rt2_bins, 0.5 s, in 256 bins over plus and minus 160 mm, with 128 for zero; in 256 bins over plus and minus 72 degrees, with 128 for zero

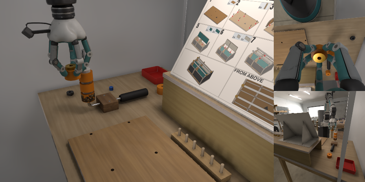R 473 -123 199, 0 0 -100, 97 -24 0, 40, tips 0 -28 146, 26 -8 146, 17 23 146, -16 23 146, -28 -9 146. Base. Camera -90 -503 455, 85 26 -45, 29 -96 0

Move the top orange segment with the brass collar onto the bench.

0 105 127 39 128 128 128 214 128 128 128 128 128 128 128 128 128 128 128 128 128 128 128 128 128 128
